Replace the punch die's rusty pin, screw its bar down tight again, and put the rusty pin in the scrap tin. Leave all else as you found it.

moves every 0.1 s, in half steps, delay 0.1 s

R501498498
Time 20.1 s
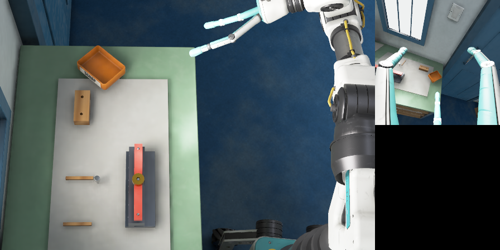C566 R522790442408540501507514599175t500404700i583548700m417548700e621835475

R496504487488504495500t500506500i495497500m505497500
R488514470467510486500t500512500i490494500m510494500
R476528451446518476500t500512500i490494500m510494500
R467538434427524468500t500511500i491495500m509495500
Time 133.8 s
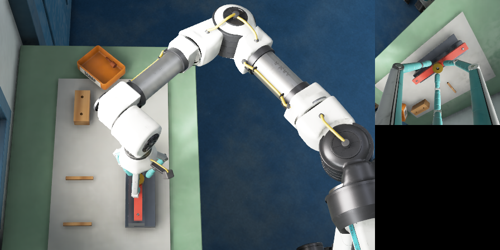C566 R491862374500600500408500460037t500474699i522512699m478512699e545805443

hold
R501496498500502500500t500504500i496498500m504498500
hold
R499496498500504500500t500504500i496498500
R499498498500508500500t500504500i496498500m504498500
R501498498500522500500t500501500i498499500m502499500
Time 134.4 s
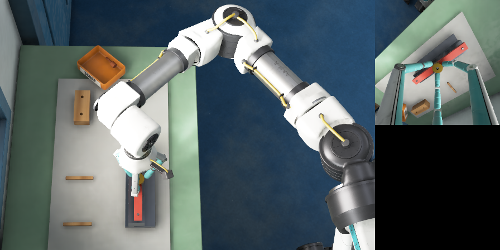C566 R491862374500600500408500461029t500479699i518510699m482510699e545805443

R501498498501540502500t500507498i491495497m509495497
R501498498501576502500t500513495i483491493m516491494
R501498498500608500500t500516494i479489491m519488492
R502496499500632500500i479489492m519488492
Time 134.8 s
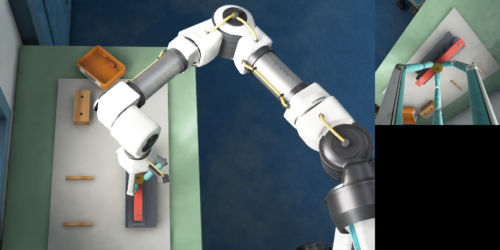C566 R491862374500600500403500475026t500480699i517509699m484510699e545805443

R501496498500640500500t500515495
R501496498500642500500i479489492m520487492e502498501
R501496498500644500500t500517495i477488491m521486491
R501496498500644500500
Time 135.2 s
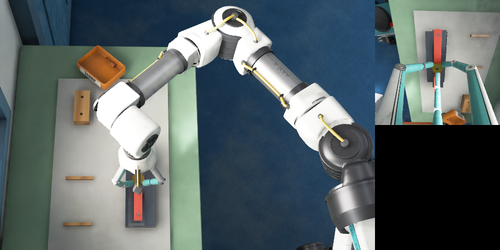C566 R491863374500600500417500556024t500481698i515509699m484509699e545806442

R503496497500644500500m522486491
R503496497500642500500
R503496497500642500500
R501496498500644500500
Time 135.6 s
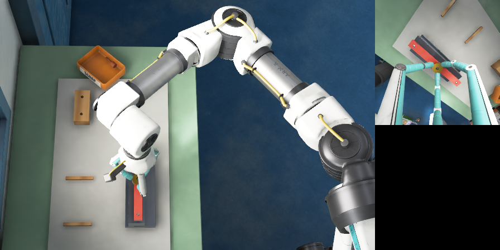C566 R491863374501600500486500599024t500482698i515509699m484509699e545806442

R501496498500644500500e505496505
R501496498500644500500
R503496497502644499500
R503496497502644499500
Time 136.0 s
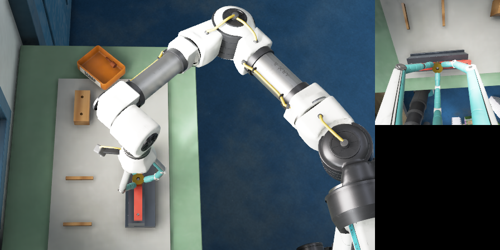C566 R491863374500600499556500583024t500482698i515509699m484510699e545806443

R501496498500644500500
R501496498501642502500
R501496498501642502500
R501498498500644500500
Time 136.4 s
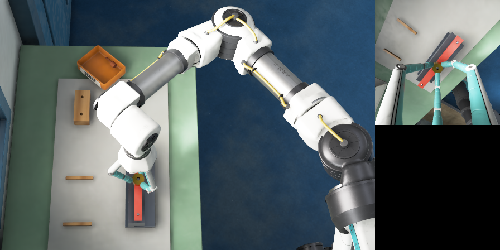C566 R491863374500600500599500514024t500482698i516509699m484510699e545807442

R501498498500644500500
R501496498500644500500e502498501
R501496498500644500500
R501496498500644500500t500516495i476488490m521484491
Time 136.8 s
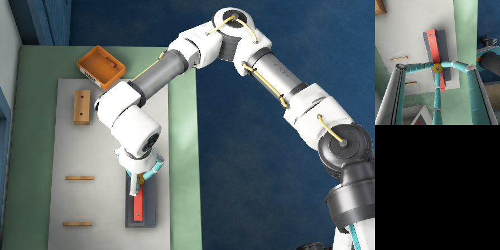C566 R491863374500600500570500428024t500482698i516509699m485510699e545807442

R501498498500644500500
R501498498500642500500
R501496498500636500500
R501496498500596500500
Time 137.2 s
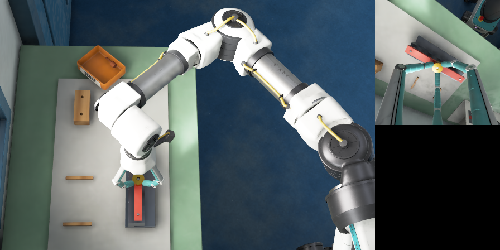C566 R491863373500600500493500400024t500481698i516509699m484509699e545808442

R502496499500552500500
hold
hold
hold
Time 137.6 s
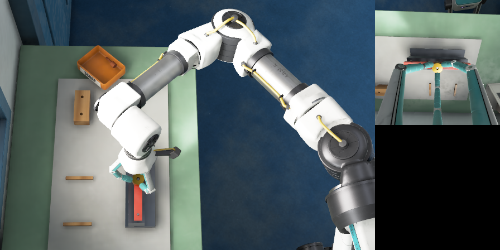C566 R491863373500600500453500412024t500481698i515509699m484509699e545808442

hold
R501496498500496500500t500508498i488494496m511493496
R501496498500486500500t500499500i500500501m500500501
R501498498500448500500i501500500m499500500
R502498499500408500500t500499500i501501500m499501500
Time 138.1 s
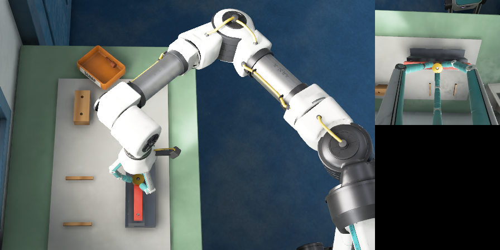C566 R491863373500600500455500411025t500480699i516509699m483509699e545808442

R502498499500376500500t500499500i502500499m499501499e503490503
R502498499500364500500t500498500i502501500m498502500
R501498498501362502500t500497500i502500500m498502500
R503498497501360502500t500499500i502501500m498502500
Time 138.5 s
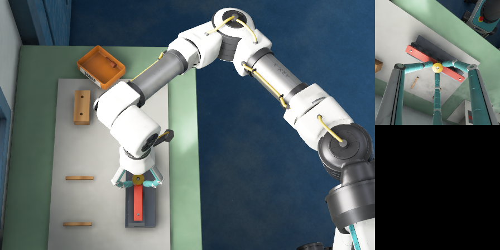C566 R491863374500600500504500400029t500479699i518511699m482510699e545807442

R503498497501360502500t500499500i502501500m498501500
R504496499500360500500t500499500i502501500
R502496499500360500500m499501500
R502496499500360500500
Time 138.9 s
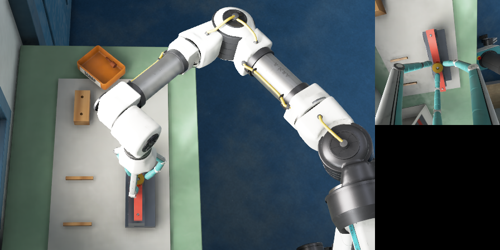C566 R491863373500600500582500443035t500476699i521512699m479512699e545807442

R501498498501360502500t500499500
R503498497501360502500
R503498497500360500500e503492503
R501496498500360500500
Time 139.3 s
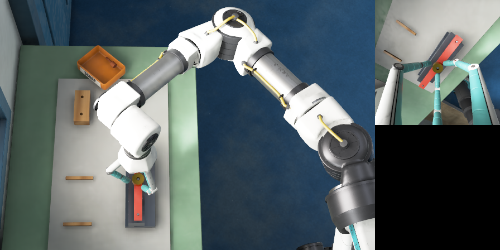C566 R491863374500600500598500521037t500475699i521512699m479512699e545807442

R501496498500360500500
R502498499500360500500
R502498499500360500500
R502498499500360500500
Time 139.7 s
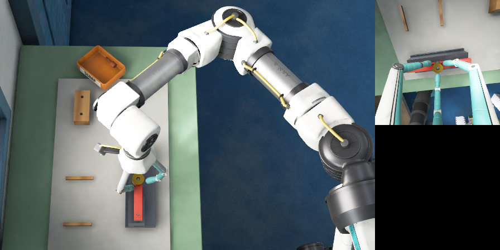C566 R491863373501600500552500586037t500475699i521512699m479513699e545806442

R501498498500360500500
R503498497500360500500
R503496497500360500500
R504496499500360500500
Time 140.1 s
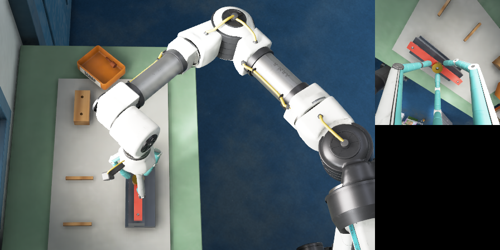C566 R491863374501600500473500596037t500475699i521512699m479513699e544806442

R502496499498360501500e505490505
R502498499500360500500
R501498498500360500500
R503498497500368500500
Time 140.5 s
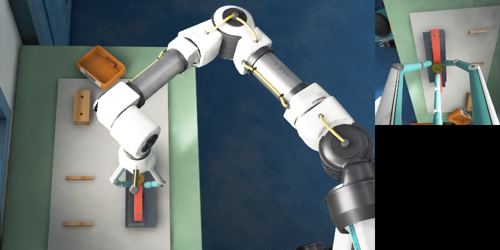C566 R491863374500600500411500546037t500475699i521512699m479513699e545805442

R501498498500406500500
R501496498500448500500
hold
hold
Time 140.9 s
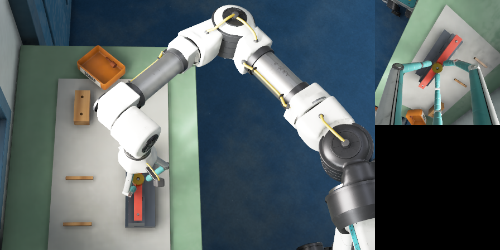C566 R491863374500600500401500487037t500475699i521512699m479513699e545805442

hold
R504498499
R504498499500502500500t500504500i496498500m503498500
hold
R504498499500504500500i496498500
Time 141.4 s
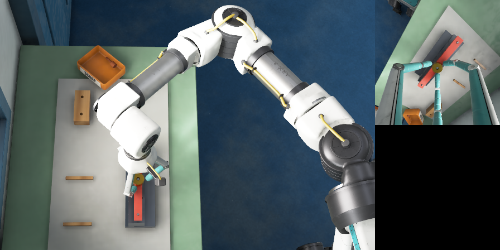C566 R491863374500600500401500485035t500476699i521512699m479512699e545805442

R504498499500504500500t500503500i496498500m503498500
R504498499500514500500t500503500m503498500
R502498499500528500500t500499501i499500500m499500501
R502498499500558500500t500505498i491495496m508495497
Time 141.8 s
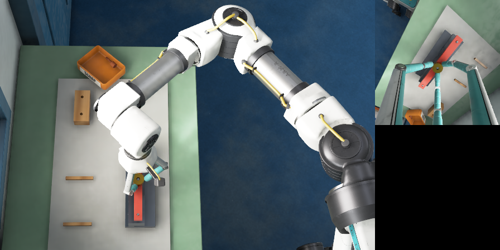C566 R491863374500600500401500488027t500480699i517510700m483510699e545805443

R502498499500592500500t500513496i482490493m517490494
R502498499500618500500t500511496i483491494m515491494
R504496499500632500500t500512496i480491493m516490494
R503496497500636500500t500513496i479490492m517489493
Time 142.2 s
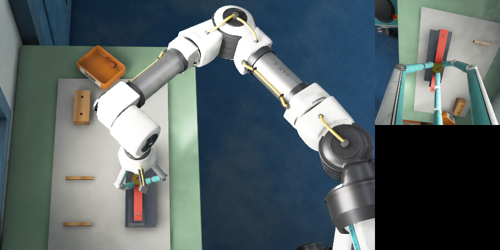C566 R491863374501600500409501542024t500482698i517508699m484510699e545806443

R501496498500638500500e502494501
R502496499502638499500
R502496499502638499500
R504496499501638502500
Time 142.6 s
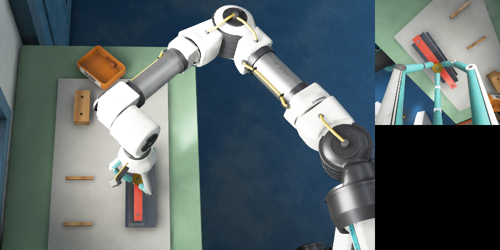C566 R491863374501600500467500594024t500482698i516508699m484509699e545805443

R504496499501638502500
R504496499501638502500
R502496499500638500500t500514496i478490492m518489493
R501496498500638500500t500516494i475489490m521487491
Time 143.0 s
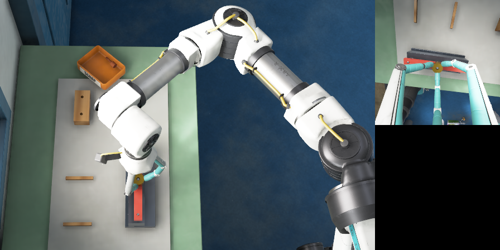C566 R491863374500600500545500589024t500482698i516508699m484509699e545806443

R504496499500638500500t500513496i480491493m517490494
R503496497500624500500m518490493
R503496497500602500500
R503496497500580500500
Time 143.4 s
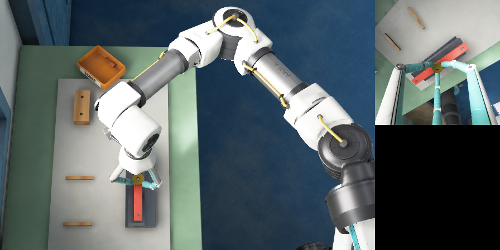C566 R491863374500600500594500533024t500482698i516508699m484509699e545807443

R504496499500568500500e502496501
R504496499500556500500
R504496499500542500500
R503496497500530500500
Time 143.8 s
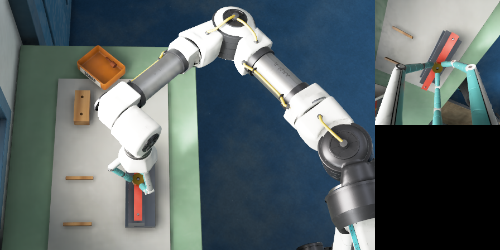C566 R491863374500600500600500494024t500482698i516508699m484509699e545807443

R501496498500522500500
R501496498500520500500t500515495i477489491m521488492
R504496499500520500500t500513496i480491492m518490493
R504496499500520500500
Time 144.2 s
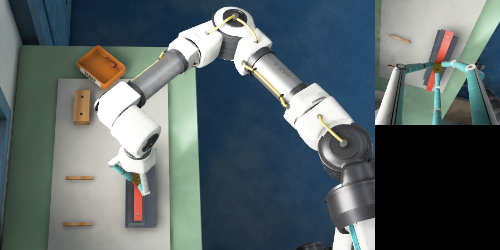C566 R491863374500600500598500482024t500482698i516508699m484509699e545807443

R504496499500520500500
R503496497500520500500
R503496497500522500500t500514496i478490492m519489493
R503496497500522500500t500516495i476489491m522487491
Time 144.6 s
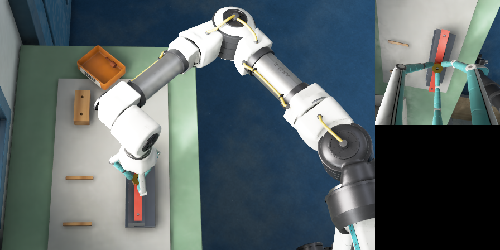C566 R491863374500600499595500469024t500482698i516508699m484509699e545807443

R504496499500522500500t500518494i473487489m524485490
R502496499500528500500t500519493i471487488m526485489
R502496499500540500500
R501496498500544500500
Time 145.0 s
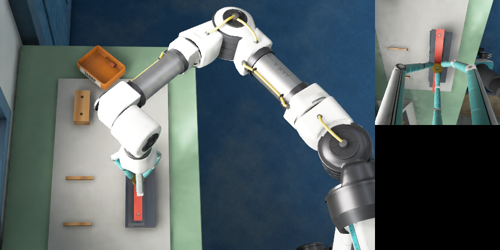C566 R491863374500600499590500456023t500482698i516508699m484510699e545807443

R503496497502538499500
R503494497502530499500m525483489
R504494499501524502500
R504496499501522502500
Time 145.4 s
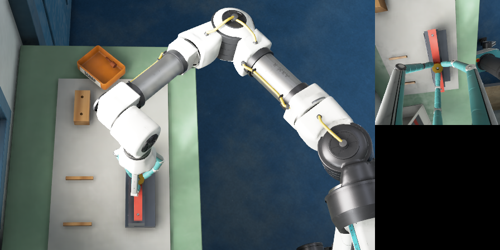C566 R491863374500600500578500438023t500482698i516507699m485510699e545807442

R504496499501522502500
R504496499500498500500i470489488
Rm524482489
hold
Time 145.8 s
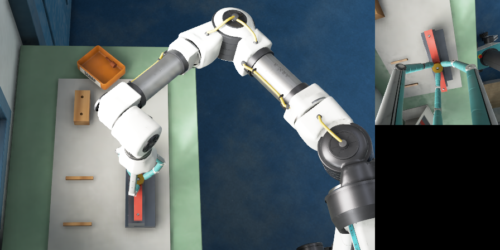C566 R491863374500600500573500431023t500482698i517507699m485510699e545807442

hold
hold
R501496498500514500500
R501496498500528500500
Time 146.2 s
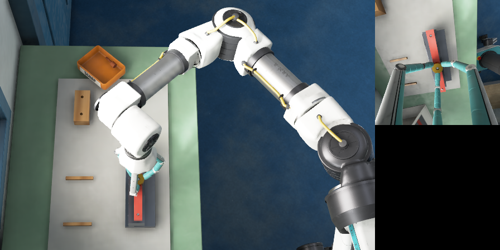C566 R491863374500600500576500435023t500482698i516508699m484510699e545807443

R503496497500538500500
R504496499500540500500i469489487m523481488
R504496499500542500500
R503496497500540500500i468492487m522479488
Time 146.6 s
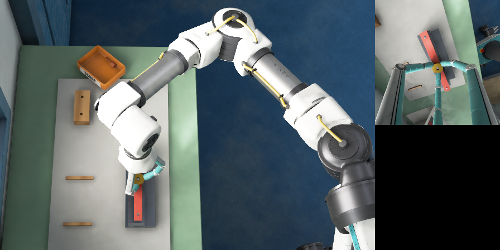C566 R491863374500600499563500423024t500482698i517506699m486511699e545808442

R501496498501534502500
R501496498501524502500t500518494i468495488m522476488
R501496498500518500500i467497488m521474488
R501496498500516500500
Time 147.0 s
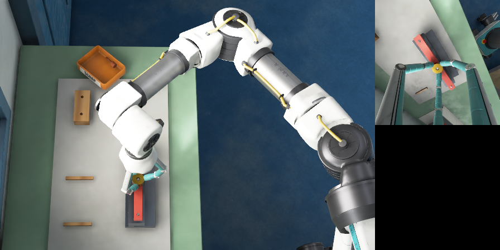C566 R491863374500600500547500412023t500482698i517504698m486513699e545808443

R501496498500516500500i467498488m520473488
R501496498502516499500m519472488
R501496498502514499500i466499488m519471488
R501498498500500500500
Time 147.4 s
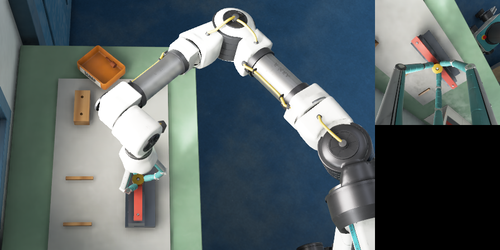C566 R492863374500600500538500408023t500482698i516505698m486513699e545808442

Ri466501487m518470487
hold
Ri465501488
Rm527481488
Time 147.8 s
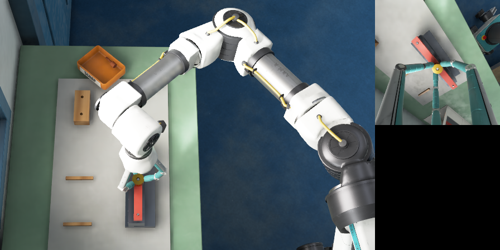C566 R492863374500600500540500408023t500483698i516506698m480505699e545808442

R501498498500500500500
Rt501517495m527483488
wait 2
Rt500515495i465499487m527483487
Rt500508497i482496494m516490494
R503496495t500501500i498500500m502499500
Rt500499500i501501500m499500500
Rt500499500m498500500
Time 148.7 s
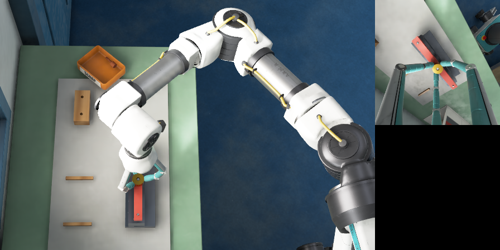C566 R491863374500600500540500408025t500482698i517506699m480507699e545808442

R503498497500502500500t500499500i500502500m498501500
Rt500498500i501502500m498501500
R503490497t500491500i508507500m494505500
R501476498t500483501i513509500m490509500
R504456499501498502500t500486501i511508500m492509500
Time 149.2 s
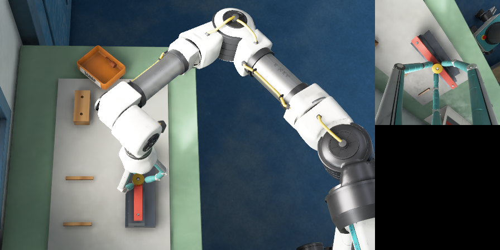C566 R492863374500600499539500408034t500477698i520510699m477509699e545808442

R509440502499496504500t500493501
R519424507496486509500
R535410515492472517500
R551402521490458525500m500501500
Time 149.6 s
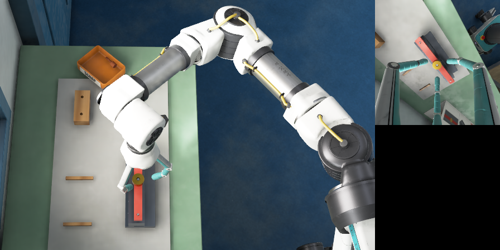C566 R492856374499600499541500409059t500464699i531518699m469517699e546805443

R561398527490450532500
R564404528491450534500
R554418524493458529500
R542442515496468522500
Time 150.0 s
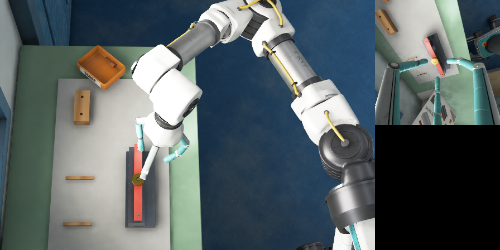C566 R500838378482598491563504423059t500464699i531518699m469518699e561797452

R522466506
hold
hold
hold
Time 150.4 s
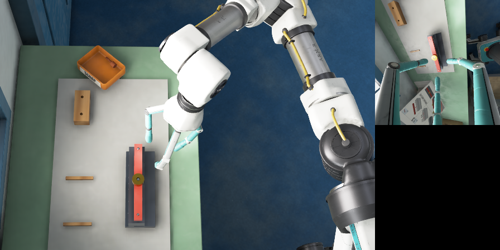C566 R505831380474596486573509432059t500464699i531518699m469518699e572793456

R503498497500500500500
hold
hold
hold
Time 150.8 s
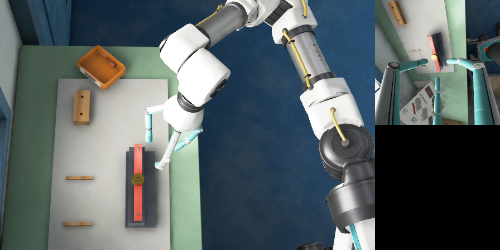C566 R505831380475596485573509432059t500464699i531518699m469518699e572793457

hold
hold
hold
hold
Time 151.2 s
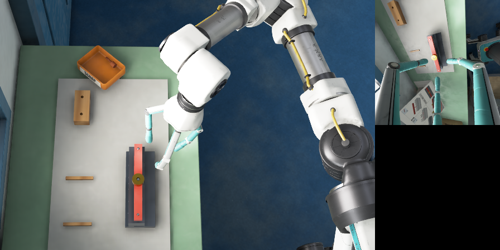C566 R505831380475596485573509432059t500464699i531518699m469518699e572793457

hold
hold
R501496498
done
